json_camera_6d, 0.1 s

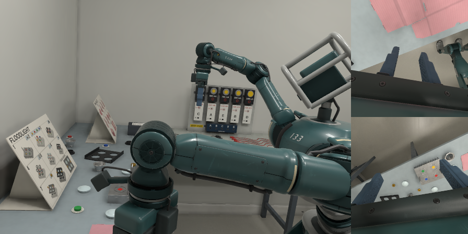R 102 -67 1183, -9 98 20, -12 19 -98, 110. L -52 242 461, -10 97 21, 49 -14 86, 40. Base. Camera 574, 9 -98 -20
{"right": {"position": [0.102, -0.067, 1.183], "rotation": [0.989, 0.111, -0.096, -0.115, 0.187, -0.976], "gripper": 0.110}, "left": {"position": [-0.052, 0.242, 0.461], "rotation": [-0.866, -0.190, 0.463, 0.491, -0.141, 0.860], "gripper": 0.040}, "base": [0.000, 0.000, 0.000]}

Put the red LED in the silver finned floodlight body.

{"right": {"position": [0.102, -0.067, 1.183], "rotation": [0.989, 0.111, -0.096, -0.115, 0.187, -0.976], "gripper": 0.110}, "left": {"position": [-0.052, 0.242, 0.461], "rotation": [-0.865, -0.190, 0.464, 0.491, -0.140, 0.860], "gripper": 0.040}, "base": [0.003, -0.003, -0.007]}
